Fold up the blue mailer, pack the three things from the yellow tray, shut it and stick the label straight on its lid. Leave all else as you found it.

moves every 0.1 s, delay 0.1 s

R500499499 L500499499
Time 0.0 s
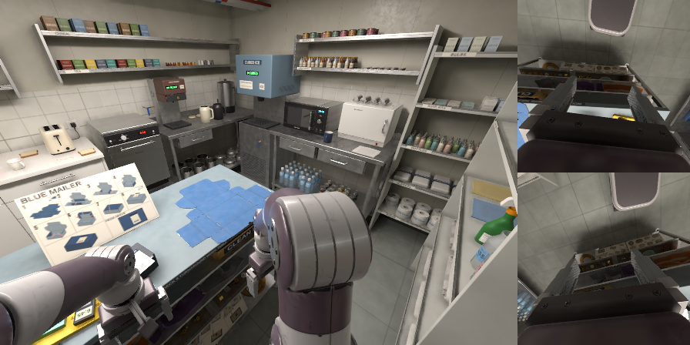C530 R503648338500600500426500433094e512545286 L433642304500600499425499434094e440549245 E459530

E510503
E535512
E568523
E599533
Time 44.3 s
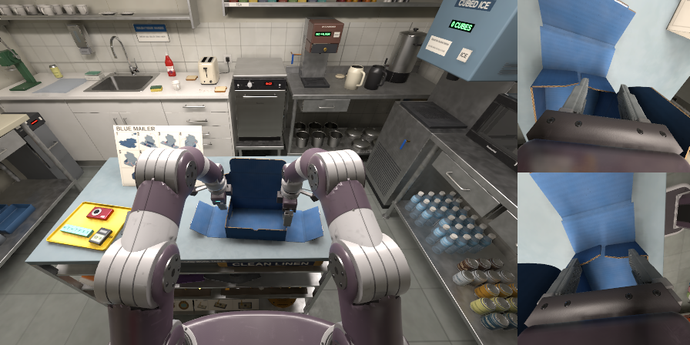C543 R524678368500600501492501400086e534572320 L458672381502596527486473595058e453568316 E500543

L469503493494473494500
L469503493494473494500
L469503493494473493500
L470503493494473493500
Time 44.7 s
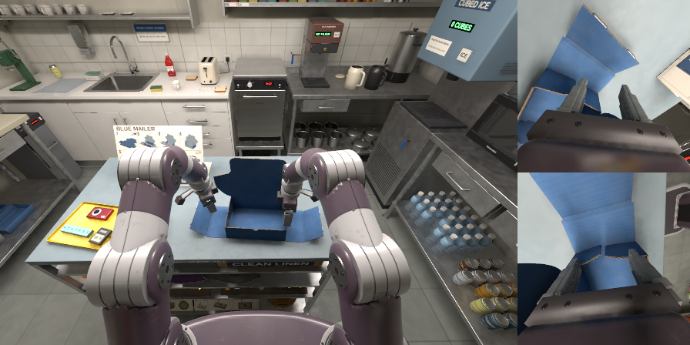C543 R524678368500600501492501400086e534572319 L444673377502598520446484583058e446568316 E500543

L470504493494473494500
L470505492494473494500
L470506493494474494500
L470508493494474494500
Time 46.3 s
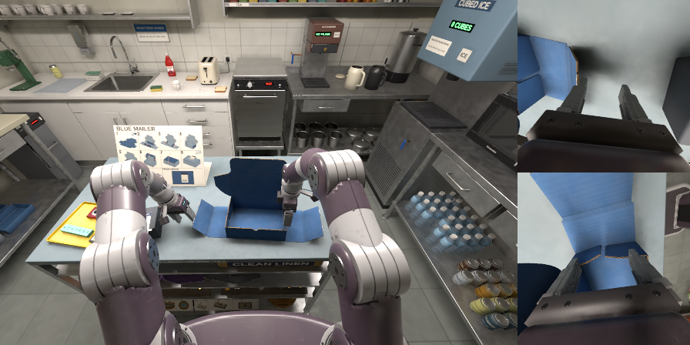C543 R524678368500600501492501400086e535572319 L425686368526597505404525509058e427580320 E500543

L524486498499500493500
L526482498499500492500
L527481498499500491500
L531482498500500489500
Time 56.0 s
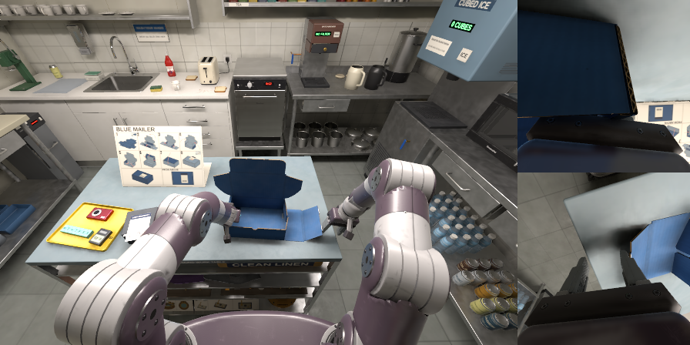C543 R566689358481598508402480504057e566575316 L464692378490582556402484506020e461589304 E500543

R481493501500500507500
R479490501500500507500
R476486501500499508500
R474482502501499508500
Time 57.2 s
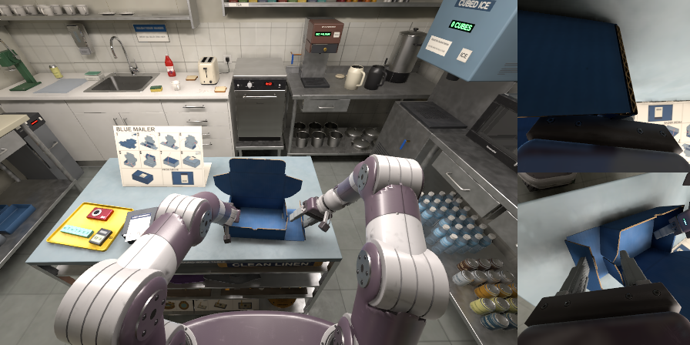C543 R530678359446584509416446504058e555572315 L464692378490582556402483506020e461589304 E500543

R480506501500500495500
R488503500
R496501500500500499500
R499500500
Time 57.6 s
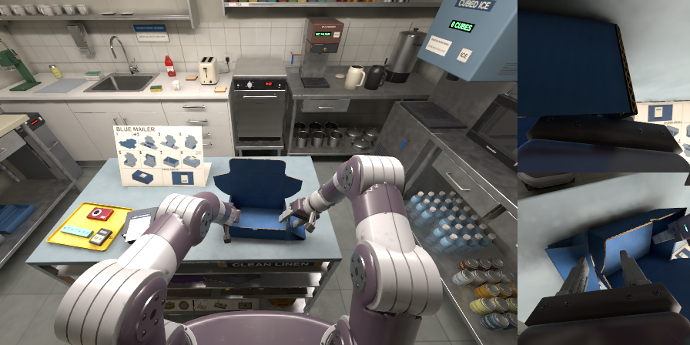C543 R524680360451586509413450504058e551572316 L464692378490582556402483506020e461589304 E500543

hold
hold
hold
R499501501
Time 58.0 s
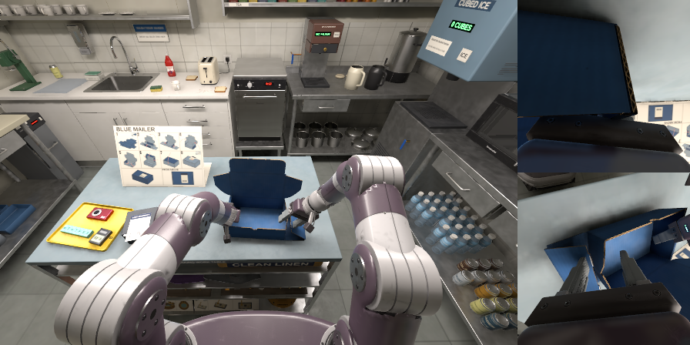C543 R524680360451587509413450504058e550572315 L464692378490582556402483506020e461589304 E500543

hold
hold
hold
R503480500500500499500
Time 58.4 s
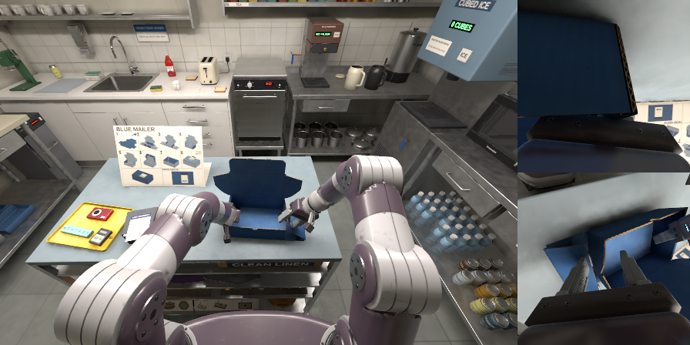C543 R523680360451587509413450504058e550572316 L464692378490582556402484506020e461589304 E500543

R510463499500500497500
R527469497500500492500
R544483496500501487500
R552494497500501484500
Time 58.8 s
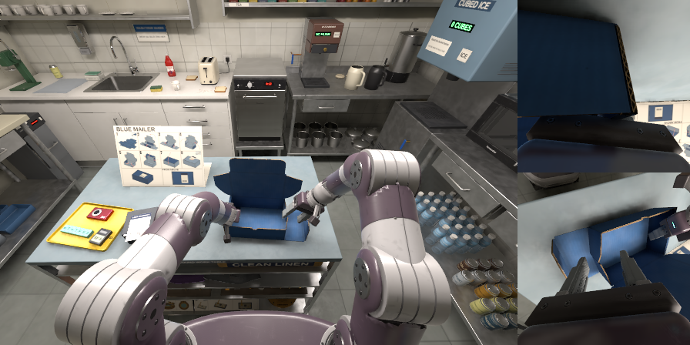C543 R532669360458590510410457504058e553563309 L464692378490582556402483506020e461589304 E500543

R554498497500501483500
R555500496500501482500
R551500496500502483500
R533499498500501489500
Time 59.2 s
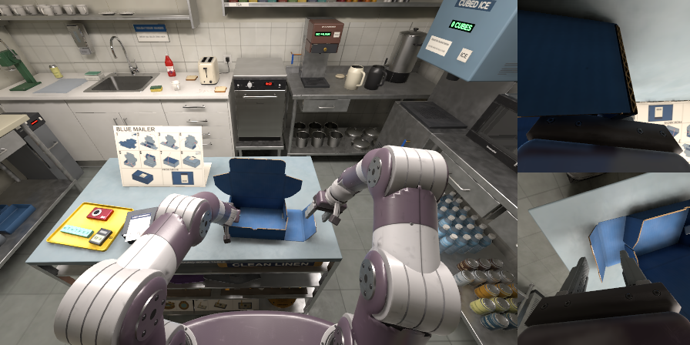C543 R554668358480597511402480505058e557560306 L464692378490582556402484506020e461589304 E500543

hold
R502500500
hold
R500501500499500500482
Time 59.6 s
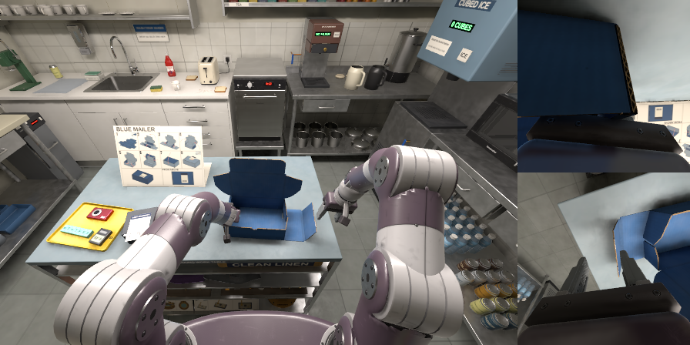C543 R560668358486598512401486505058e558560305 L464692378490582556402484506020e461589304 E500543

R498504500499500505500
R496507500500500510500
R495509500500500513500
R494509500499500513500
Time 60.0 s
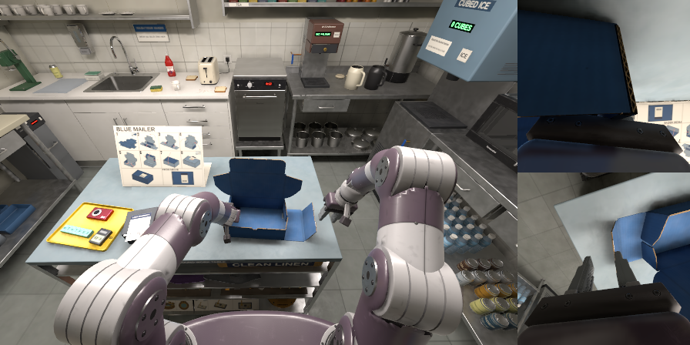C543 R559670358477597511403477506040e561563307 L464692378490582556402484506020e461589304 E500543

R495508501500500513500
R494510501500499513500
R491519501500499508500
R488527501
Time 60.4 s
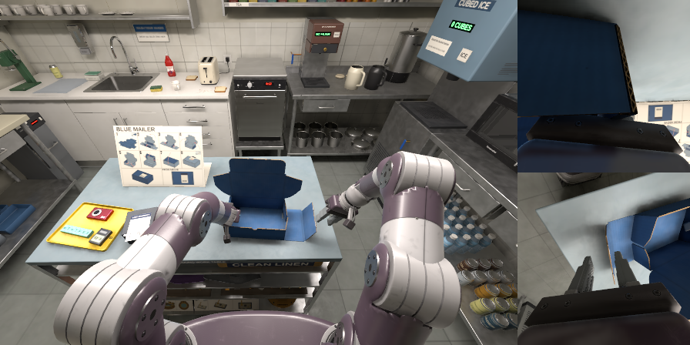C543 R556675358459591509409459505040e566570312 L464692378490582556402484506020e461589304 E500543

R485530502
R486528502
R491517500
hold
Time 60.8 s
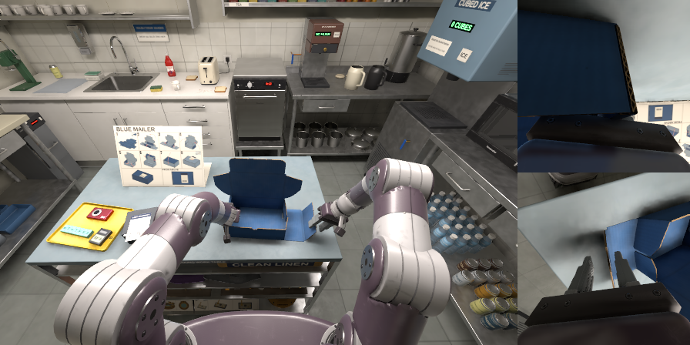C543 R551687358459591509409458505040e564577316 L464692378490582556402484506020e461589304 E500543

hold
R500499500
hold
hold
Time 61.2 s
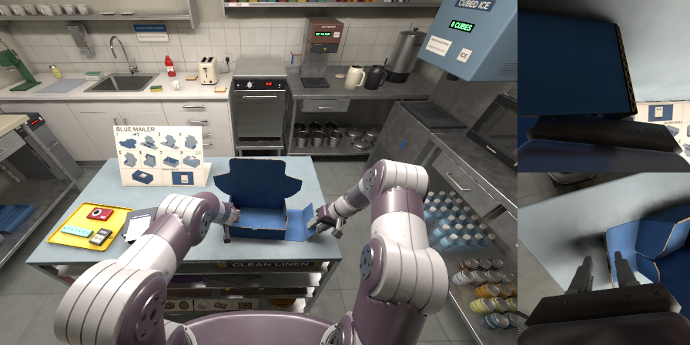C543 R551688358459591509409458505040e564577316 L464691378490582556402484506020e461589304 E500543

R500500500500500500460
hold
hold
R500500500
hold
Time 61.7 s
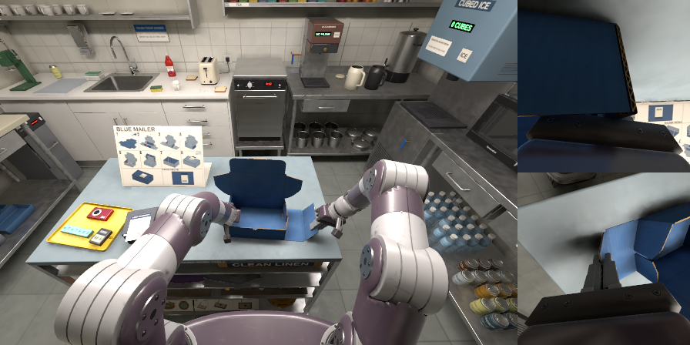C543 R550687359458590509410457505007e565577317 L464692378490582556402484506020e462589304 E500543

hold
R500497500500500497500
R498489500499501493500
R496483501499500491500
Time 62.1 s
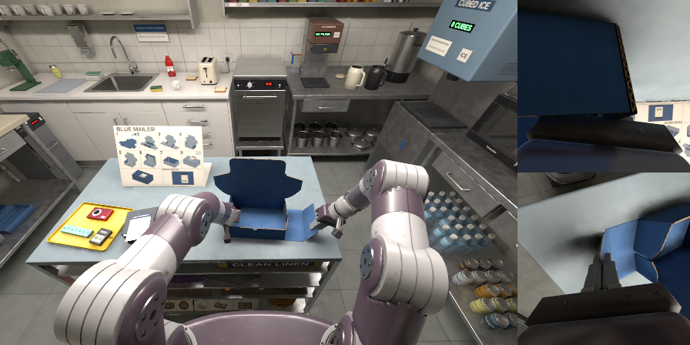C543 R550686358460591509409459506007e562574315 L464691378490582557402484506020e461589304 E500543

R493481501499500491500
R491482501499500492500 L496507501
R490482501499500492500
R489482500500500492500
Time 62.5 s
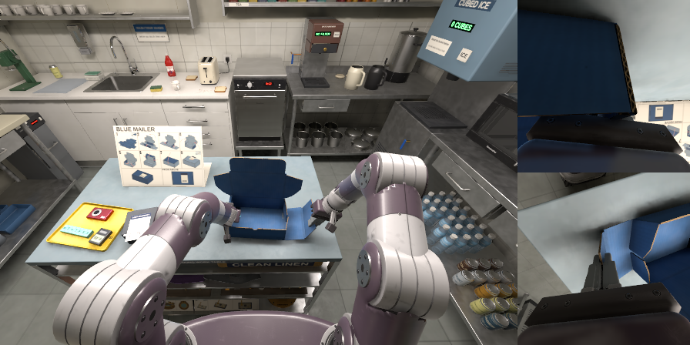C543 R547679359472596508404472506007e555567312 L464691378490582557402484506020e461589304 E500543

R487481501500501492500
R485482501499501492500
R484485501499500492500
R483488501499500492500
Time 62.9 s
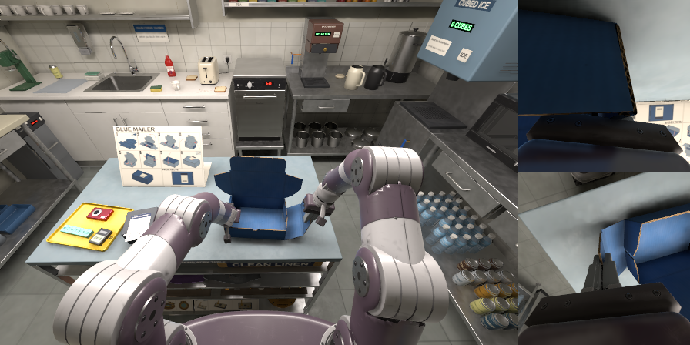C543 R541672359485599508401484506007e547562309 L464691378490582557402484506020e461589304 E500543

R482490502499501492500
R481491502500501492500
R480493502500501492500
R483496502500501494500
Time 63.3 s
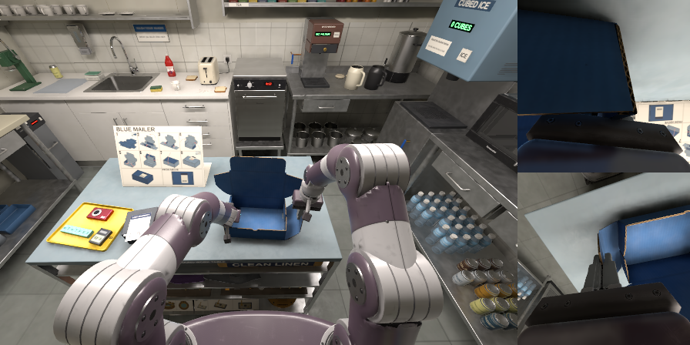C543 R533668360498600507400498506007e539560308 L464691378490582557402484506020e461589304 E500543

hold
hold
hold
R500498501500500500500
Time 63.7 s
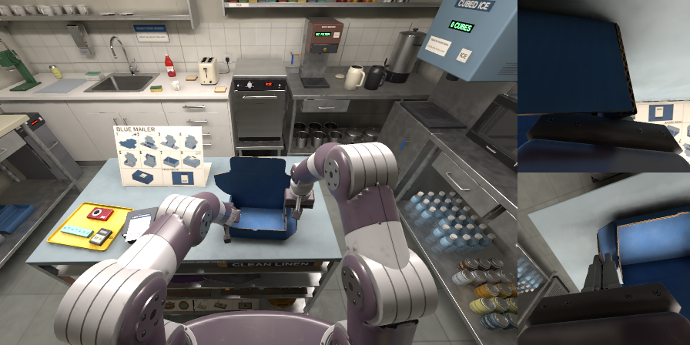C543 R530667360503600507400502505007e537560308 L464691378490582557402484506020e461589304 E500543

R499498501
hold
hold
hold
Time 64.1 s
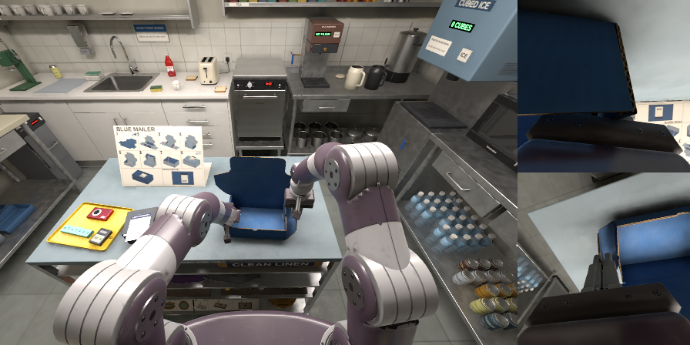C543 R530666360503600507400502505007e537560308 L464691378490582557402484506020e461589304 E500543

R500498500500500500500
hold
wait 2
R499500500500500500523
hold
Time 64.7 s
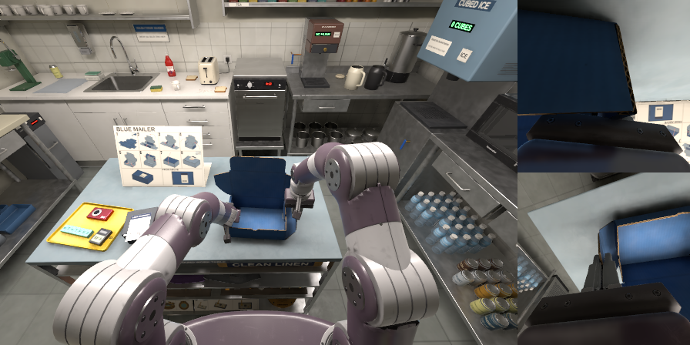C543 R530666360503600507400502505007e537559307 L464691378490582557402484506020e461589304 E500543

hold
hold
hold
hold
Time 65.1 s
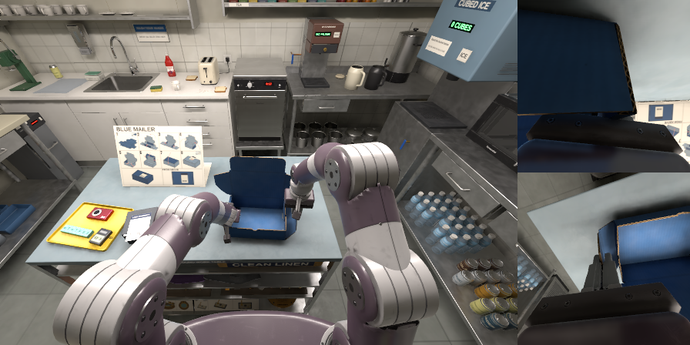C543 R530666360503600508400503505015e537559307 L464691378490582557402484506020e461589304 E500543

hold
hold
R502501500
R508505499499501502500
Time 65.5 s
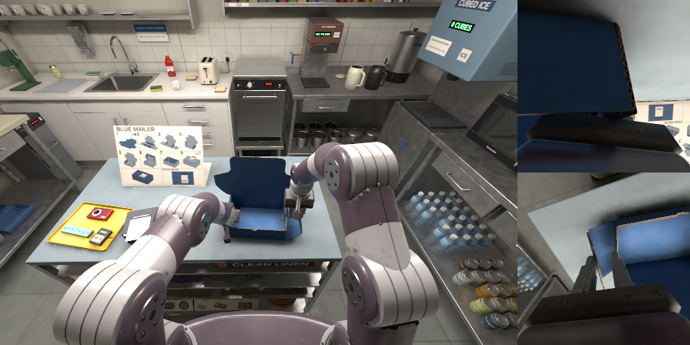C543 R530666360503600507400502505030e538559307 L464691378490582557402484506020e461589304 E500543

R514508499
R517502499
R517491498
R515477498
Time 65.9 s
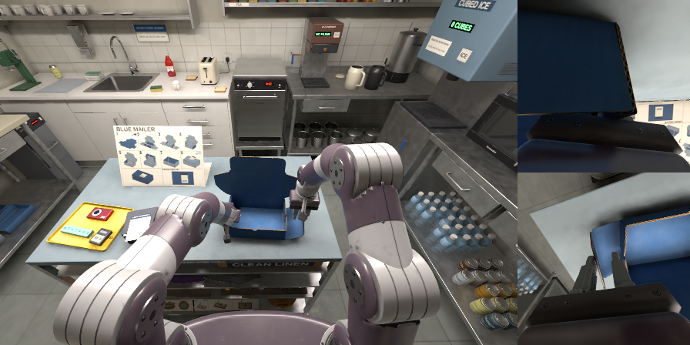C543 R536668359501600507400501506030e542559307 L464691378490582557402484506020e461589304 E500543

R512470499
R506480499
R502493500
hold
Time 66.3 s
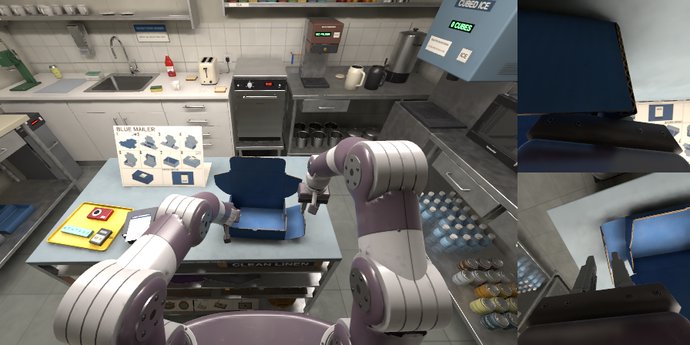C543 R541658359501600507400501506030e543555303 L464691378490582557402484506020e461589304 E500543

hold
R514504499502500510528 L497506501
R528510498504500519500 L497504501
R537519499503500523500 L497504501
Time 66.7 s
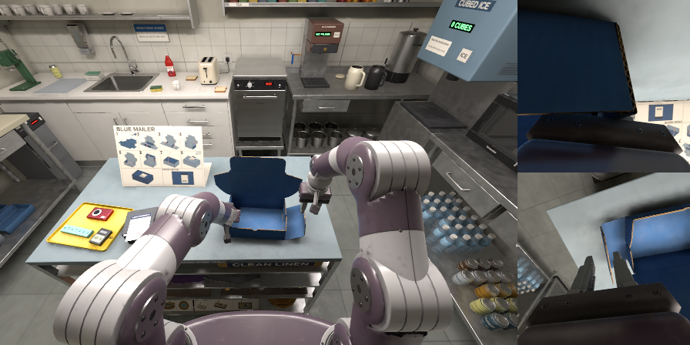C543 R545660359491599508401491506058e551556303 L465691378490582557402484506020e462589304 E500543

R534529500500500522500
R516542501500499517500
R495550501501499510500
R483535501501500506500
